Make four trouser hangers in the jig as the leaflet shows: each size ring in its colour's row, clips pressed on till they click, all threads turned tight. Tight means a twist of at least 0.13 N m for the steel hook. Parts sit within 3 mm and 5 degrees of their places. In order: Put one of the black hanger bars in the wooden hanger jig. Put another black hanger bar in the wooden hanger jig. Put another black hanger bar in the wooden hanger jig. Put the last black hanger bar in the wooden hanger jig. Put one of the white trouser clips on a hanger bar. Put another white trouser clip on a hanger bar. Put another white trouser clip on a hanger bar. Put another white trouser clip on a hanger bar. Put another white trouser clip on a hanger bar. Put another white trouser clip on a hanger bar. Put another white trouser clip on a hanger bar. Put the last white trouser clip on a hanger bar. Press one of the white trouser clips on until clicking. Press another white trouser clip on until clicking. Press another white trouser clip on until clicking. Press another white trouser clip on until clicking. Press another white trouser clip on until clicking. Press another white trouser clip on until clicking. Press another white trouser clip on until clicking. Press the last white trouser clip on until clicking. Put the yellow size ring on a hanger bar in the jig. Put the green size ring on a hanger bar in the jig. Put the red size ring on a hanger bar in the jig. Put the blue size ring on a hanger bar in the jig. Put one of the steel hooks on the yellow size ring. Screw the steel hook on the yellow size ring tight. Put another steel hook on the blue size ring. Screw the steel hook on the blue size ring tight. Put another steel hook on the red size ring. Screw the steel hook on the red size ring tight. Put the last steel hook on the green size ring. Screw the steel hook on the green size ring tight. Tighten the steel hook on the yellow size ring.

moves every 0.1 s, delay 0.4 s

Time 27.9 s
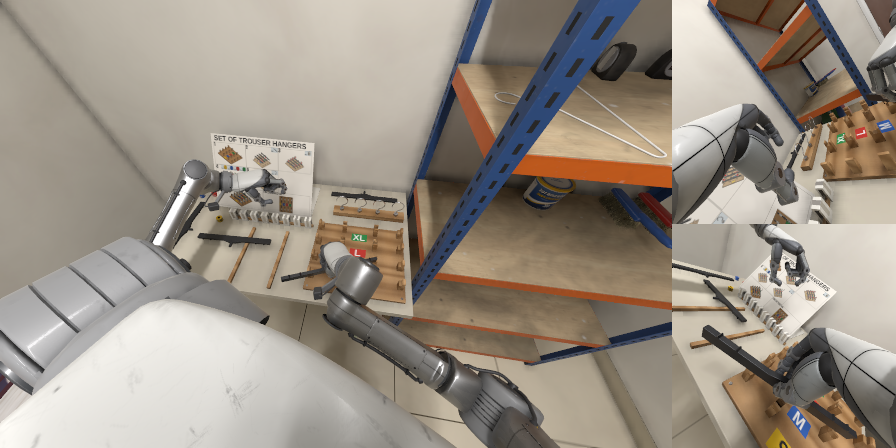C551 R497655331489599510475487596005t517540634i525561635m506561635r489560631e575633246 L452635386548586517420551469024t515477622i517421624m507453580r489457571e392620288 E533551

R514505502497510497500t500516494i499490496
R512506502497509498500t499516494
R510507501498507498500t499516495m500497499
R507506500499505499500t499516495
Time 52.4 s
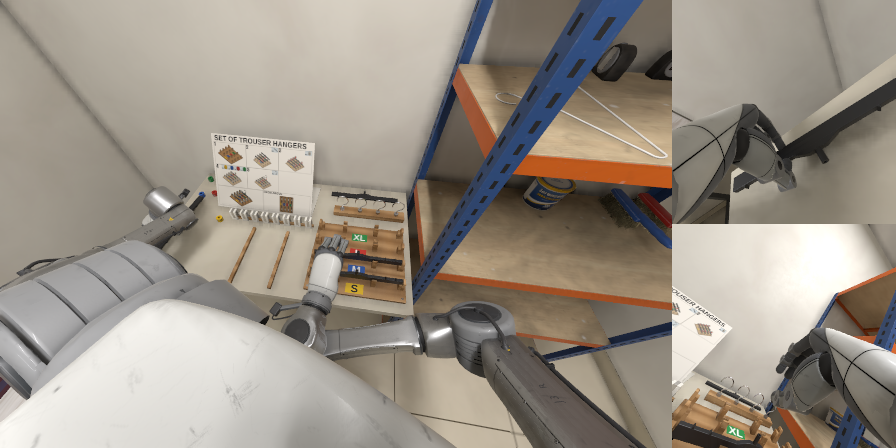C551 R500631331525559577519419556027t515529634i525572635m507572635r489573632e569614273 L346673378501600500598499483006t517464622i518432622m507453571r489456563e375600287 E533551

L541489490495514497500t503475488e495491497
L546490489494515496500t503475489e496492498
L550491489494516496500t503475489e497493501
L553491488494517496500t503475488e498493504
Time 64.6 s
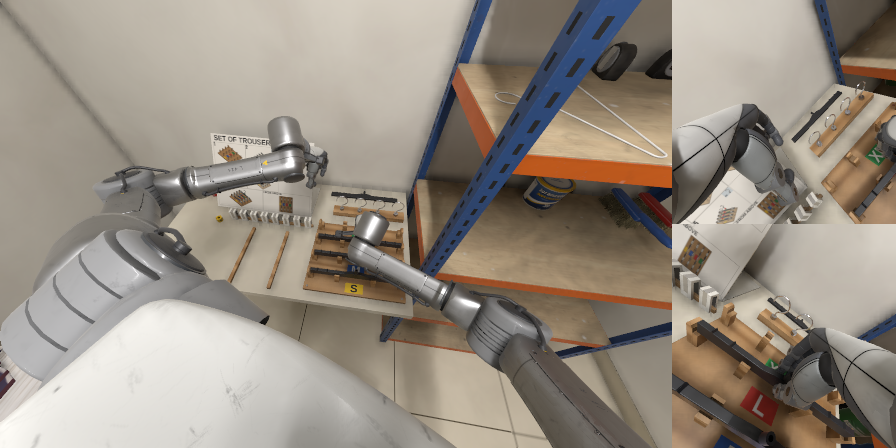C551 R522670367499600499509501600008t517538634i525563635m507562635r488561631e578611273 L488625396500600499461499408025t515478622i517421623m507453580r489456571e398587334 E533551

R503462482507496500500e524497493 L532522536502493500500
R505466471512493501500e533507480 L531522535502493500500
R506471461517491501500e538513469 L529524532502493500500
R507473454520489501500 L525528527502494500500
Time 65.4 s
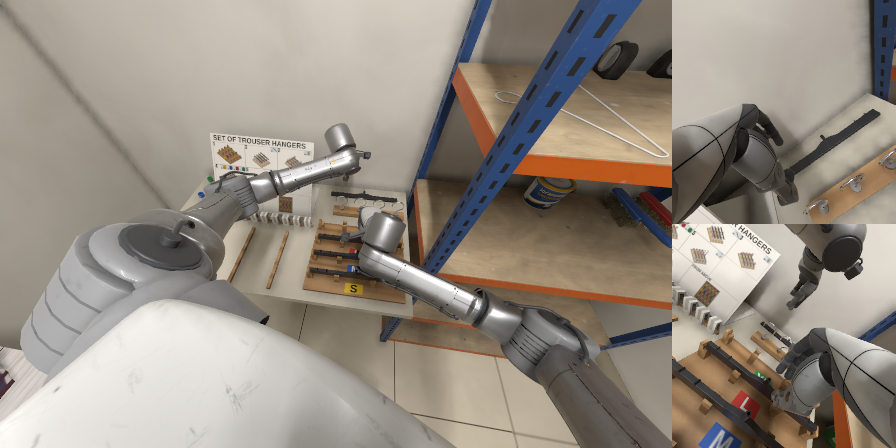C551 R523647357497598517499483599025t515530634i525571635m507571635r488572631e594611266 L514646428500600498481498402025t515478622i517421623m507453580r489456571e440599347 E533551

R501492483507495501500 L499544502
R501497492 L500534501
L500521500
R500500499500500500500
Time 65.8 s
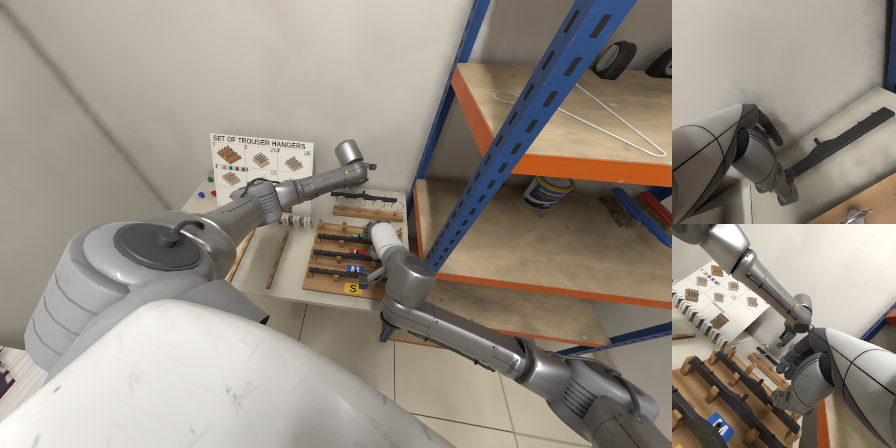C551 R526637340492590543485456589025t515530634i525571635m507571635r488572631e607617249 L519664435500600499484499401025t515478622i517421623m507453580r489456571e453604346 E533551

hold
R499499498
L499499498
hold
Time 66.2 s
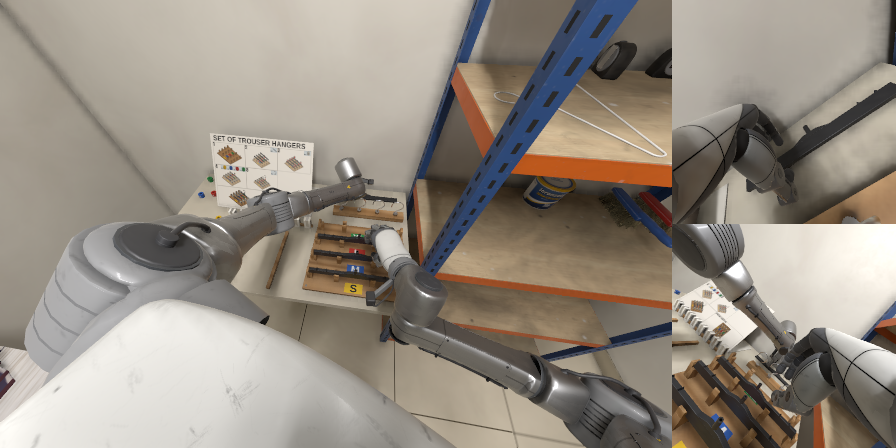C551 R526635336489587548482450585025t515530634i525571635m507571635r488572631e610618243 L519679436500600499484499401025t515478622i517421623m507453580r489456571e460608343 E533551

hold
L501504500500499500500
L501509502
L501511501
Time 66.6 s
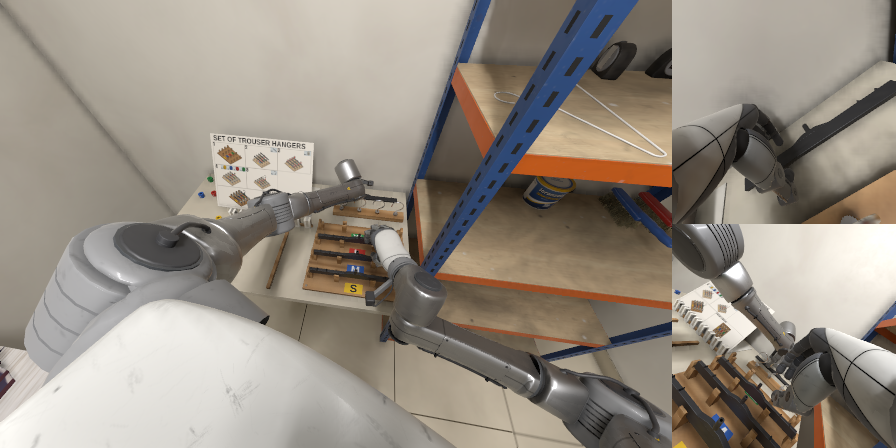C551 R526635336490587548482450585025t515530634i525571635m507571635r488572631e610618244 L519679436500600500484500401025t515478622i517421623m507453580r489456571e460608343 E533551

L500511499
L500507498
L500503498
Li500500501
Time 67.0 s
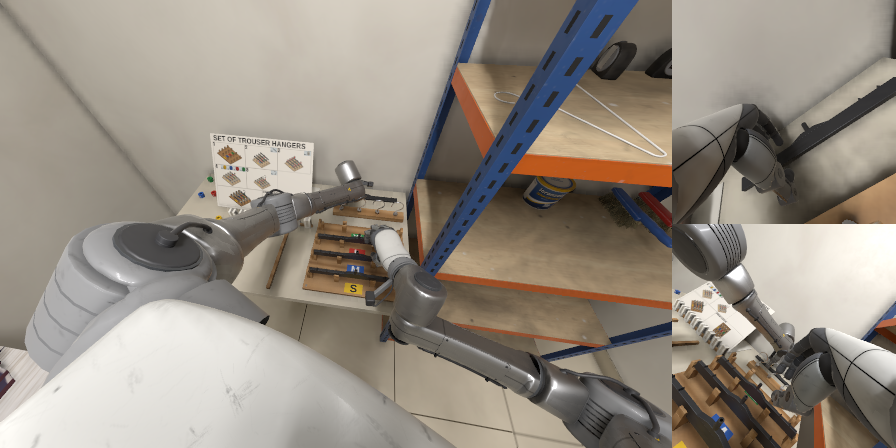C551 R526635336490587548482450585025t515530634i525571635m507571635r488572631e610618244 L519682437500600499485499401025t515478622i517421623m507453580r489456571e463608343 E533551

hold
Lt500496500i500503500m500500499
Lt500491499i501508499m500500497r500500497
Lt501487498i502512497m500500496
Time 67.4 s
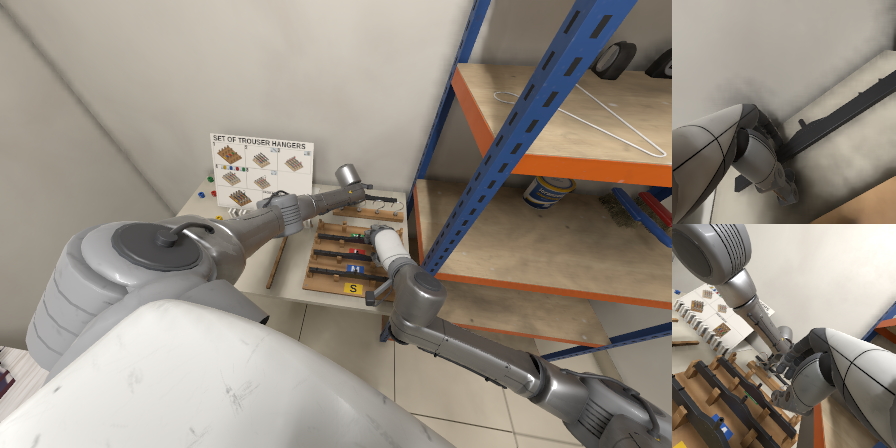C551 R526635336490587548482450585025t515530634i525571635m507571635r488572631e610618244 L519685437500600500485500401025t515478622i517421623m507453580r489456571e466609342 E533551

Lt500492499i501508499r500500497
Lt499499500i500500501m500500497r500500497
R499497498501499500500 Lt500496500i500503500m500500497r500500497
R494489496502493501500 Lt501488497i502511497m500500497r500500497
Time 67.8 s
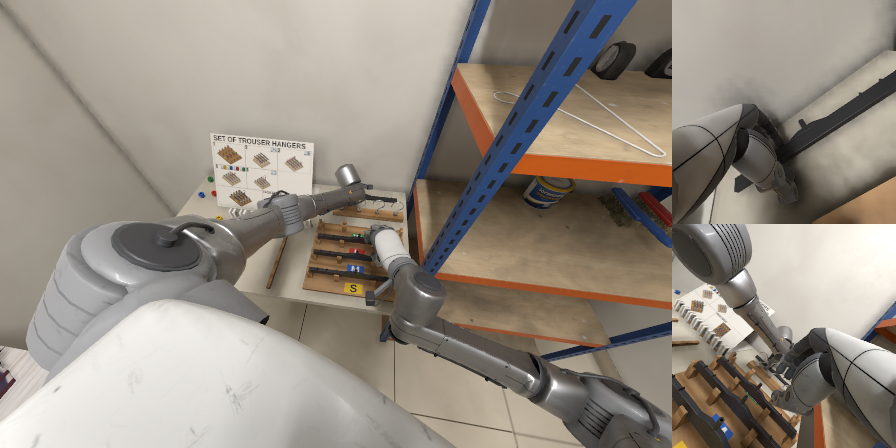C551 R526635336490587548482450585025t515530634i525571635m507571635r488572631e610618244 L519685437500600500485500401020t516475622i517424622m507453579r489456571e466609342 E533551

R487479494504486502500 L500500498500501500500t501479493i503519492m500500497r500499497
R480469492505479503500 Lt502479493i504519491m500500497r500499497
R476463490506474503500e524465516 L500500498500499500500t502477492i504521490m500500497r500499497
R475461490506473504500e523461519 L500500498500500500500t502477492m500500497
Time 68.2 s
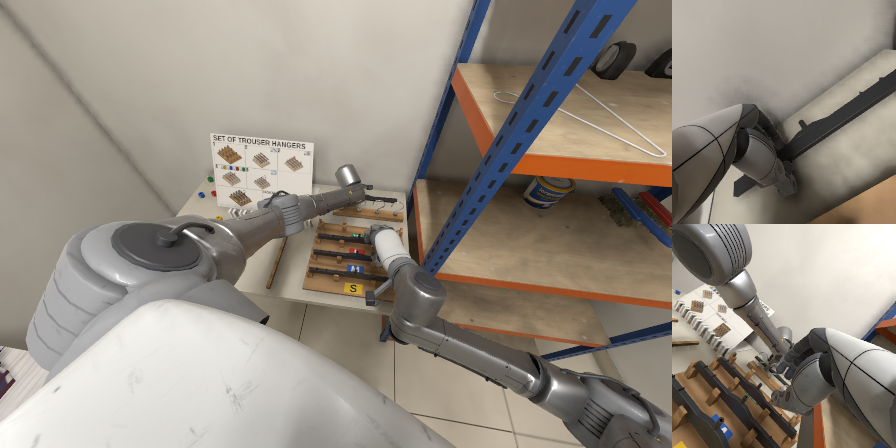C551 R526634336489587549482450585025t515530634i525571635m507571635r488572631e610618244 L519685437500600500485500401010t517468620i518431621m507453575r489456566e466609342 E533551

R477464491506475504500e518463519 Lt502477491i501522489m500499497r500499498
R482471492505480503500e512470515 L499500498t502476491
R487479494503485502500 L499500498500499500500t503476491r500499499
R493489497 Lt503476491
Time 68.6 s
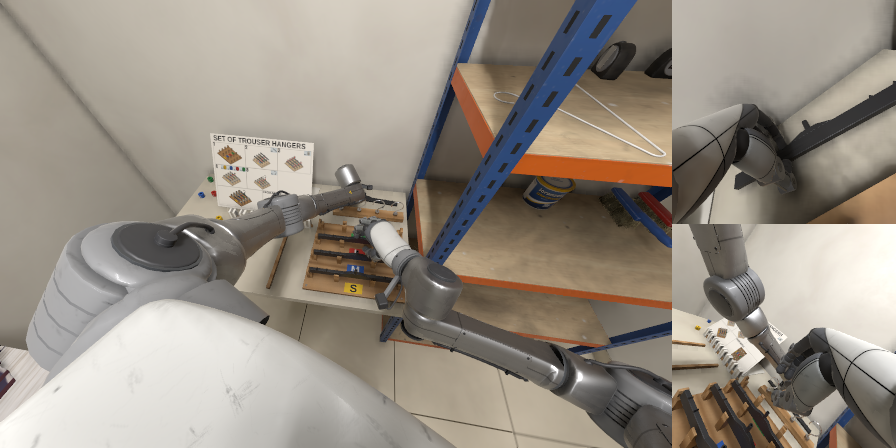C551 R517623334473583549461444573025t515530634i525571635m507571635r488572631e617608248 L519685437500600500485500401006t517465621i522433621m507453571r489455563e466609342 E533551

L499501497500500501500t502476490
R500499499500499501500 Lt502476490
L499501497500499500500t502476490
L499501497500500500500t502476490
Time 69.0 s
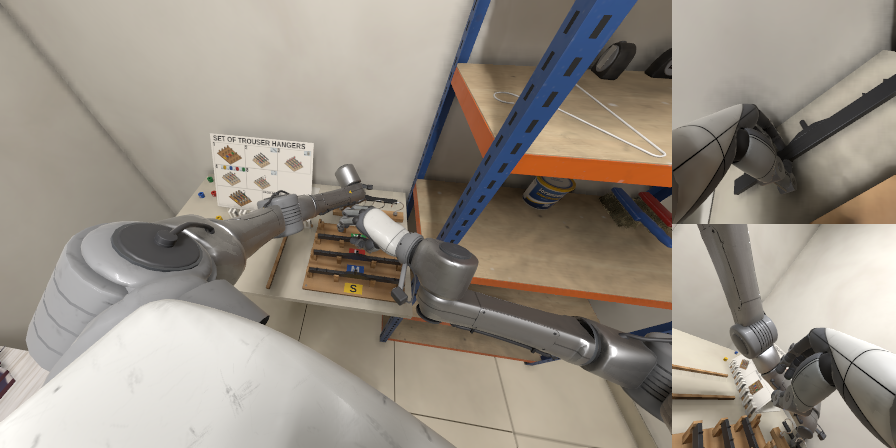C551 R508610330456578544444437554025t515530634i525571635m507571635r488572631e622595255 L519685437500600500484500401007t517466621i519433622m507452568r489454561e466609342 E533551

Lt502476490
Lt502476490
L499499497500499500500t502476490
L499488496t502476490e493496504
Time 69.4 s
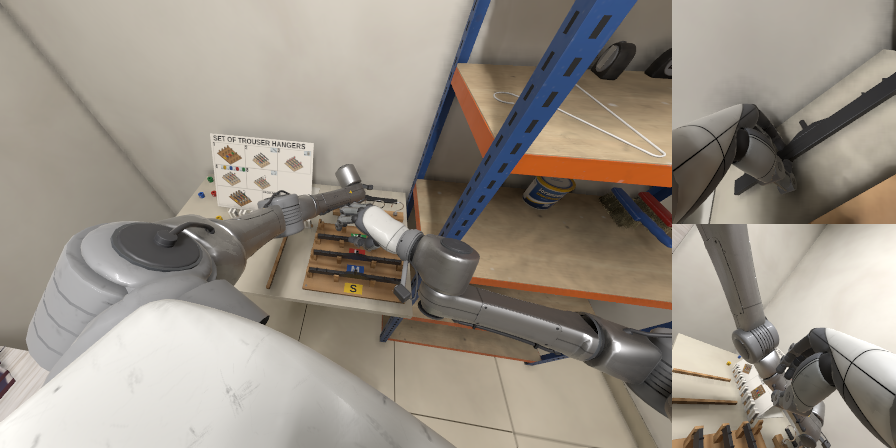C551 R508610330454578543443437553025t515530634i525571635m507571635r488572631e623594255 L519685437500600500485500401007t517466621i518433622m507452568r489454561e466609342 E533551

L499474496t502476490
L498458495t502476490
L499449493t502476490
L499445493t502476490
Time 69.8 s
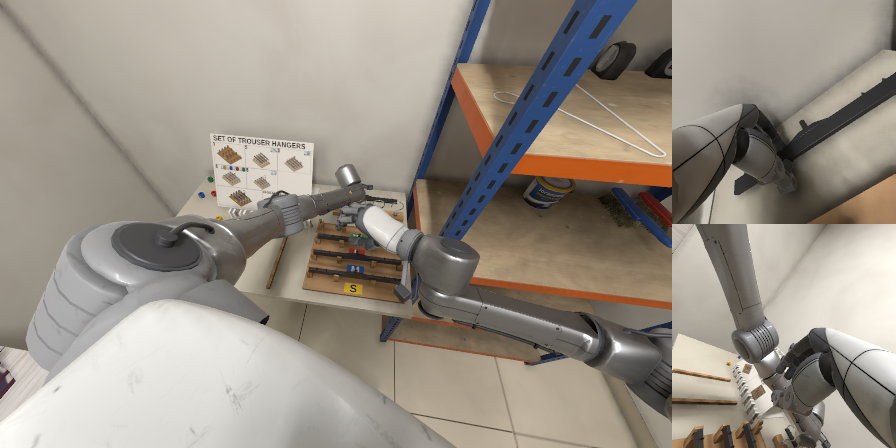C551 R508610330454577543443437553025t515530634i525571635m507571635r488572631e623594255 L519685437500600500485500401007t517466621i518433622m507452568r489454561e466609342 E533551

L500447493t502476490
L500454493499501500500t502476490e487485509
L499461490500504498500t502476490e483487508
R500499498 L497471481501511494500t502476490
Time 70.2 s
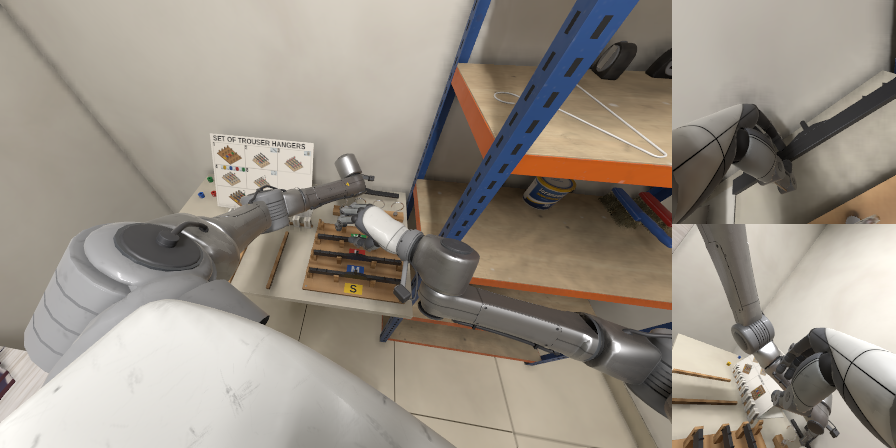C551 R508610330454578543443437553025t515530634i525571635m507571635r488572631e623594255 L519670435500600500485500401007t517466622i518433622m507452568r489454561e455606344 E533551

L495479470502519490500t502476490
L493484461504526487500t502476490
L492486455505530485500t502476490
L492486454505531484500t502476490
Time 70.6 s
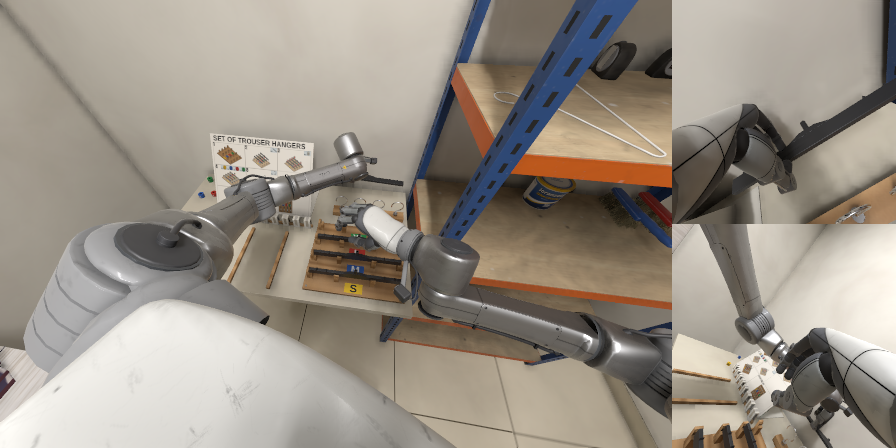C551 R508610330454577543443437553025t515530634i525571635m507571635r488572631e622594255 L519651432501600501483501402007t517466622i518433622m507452568r489454560e446601347 E533551

L493487454504532484500t502476490
L494488455504532484500t502476490
L494488456504530484500t502476490
L493489462503526486500t502476490e474455506
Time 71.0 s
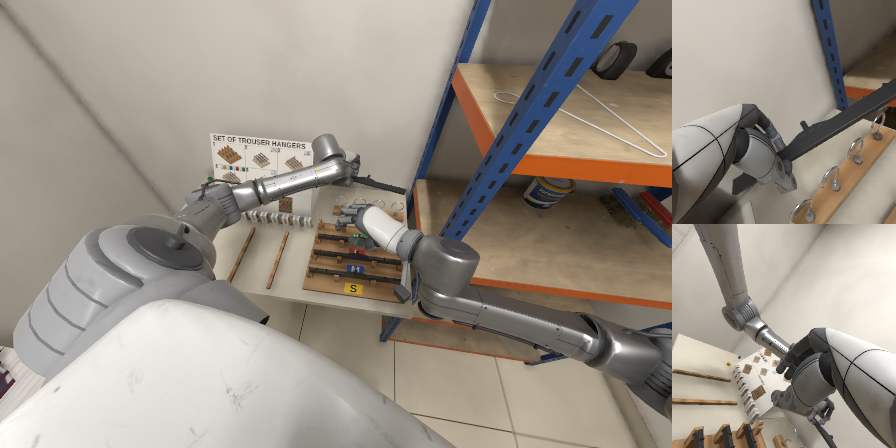C551 R508609330454578543443437553025t515530634i525571635m507571635r488572631e623594255 L517644418518598503451512413007t517466622i518433622m507452568r489454560e424601341 E533551

L493491468503522488500t502476490e486477501
L496490469503522488500t502476490e495511490
L497488464503526487500t502476490e501535482
L496487458504530485500t502476490
